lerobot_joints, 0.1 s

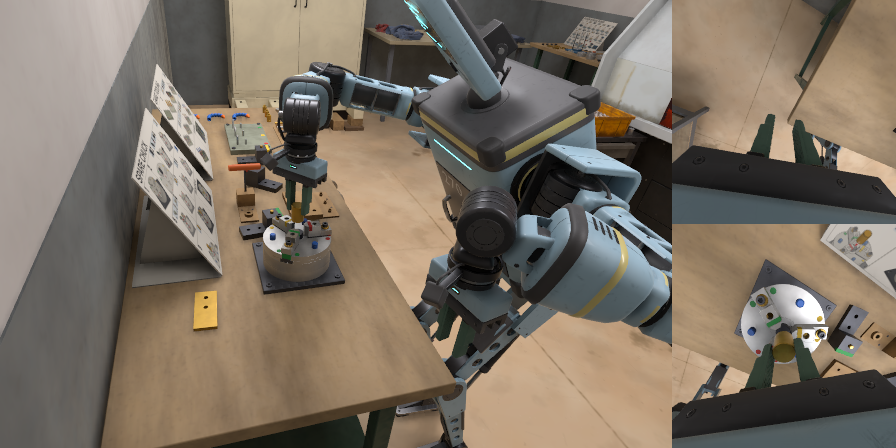R joints 130 15 -92 87 100 -91 29, 516 -27 163, 1 0 -100, 68 -73 1, 28. L joints 127 84 -81 120 -81 105 -131, 383 428 182, 0 1 -100, 22 -98 -1, 26. Torso joints 384. Base. Camera 714 813 661, -28 -80 -53, -96 28 8
{"right_j1.pos": 130.0, "right_j2.pos": 15.1, "right_j3.pos": -92.2, "right_j4.pos": 87.0, "right_j5.pos": 100.5, "right_j6.pos": -91.4, "right_j7.pos": 28.9, "right_grip.pos": 26, "left_j1.pos": 127.0, "left_j2.pos": 84.5, "left_j3.pos": -80.9, "left_j4.pos": 120.0, "left_j5.pos": -80.6, "left_j6.pos": 104.9, "left_j7.pos": -130.8, "left_grip.pos": 24, "t1.pos": 383.5, "forward.pos": 0.0, "left.pos": 0.0, "turn_left.pos": 0.0}

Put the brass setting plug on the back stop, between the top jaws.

{"right_j1.pos": 129.1, "right_j2.pos": 15.1, "right_j3.pos": -92.5, "right_j4.pos": 87.6, "right_j5.pos": 99.6, "right_j6.pos": -90.6, "right_j7.pos": 29.3, "right_grip.pos": 21, "left_j1.pos": 127.0, "left_j2.pos": 84.5, "left_j3.pos": -80.9, "left_j4.pos": 120.0, "left_j5.pos": -80.6, "left_j6.pos": 104.9, "left_j7.pos": -130.8, "left_grip.pos": 24, "t1.pos": 383.6, "forward.pos": 0.0, "left.pos": 0.0, "turn_left.pos": 0.0}
